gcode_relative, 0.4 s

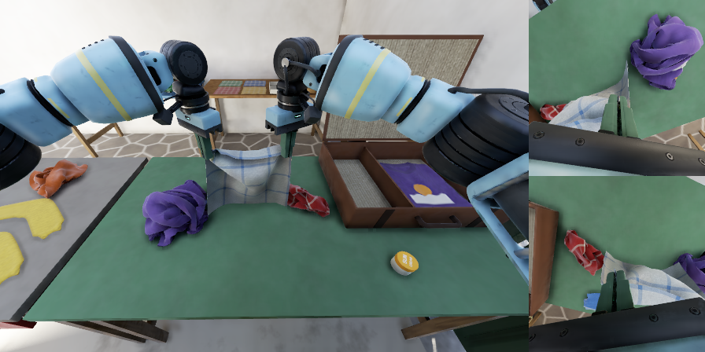R 567 -60 1112, -1 1 -100, -54 84 2, 2. L 566 155 1107, -1 0 -100, 63 78 -1, 2. Base. Head 0 41. Camera 170 0 1376, 75 0 -66, 0 -100 0

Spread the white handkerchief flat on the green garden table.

T1 G91 G1 X9.5 Y-1.0 Z-14.5 A0.0 B0.1 C-6.3 S5.5
T2 G91 G1 X9.4 Y0.7 Z-14.2 A-0.1 B-0.1 C3.9 S2.4
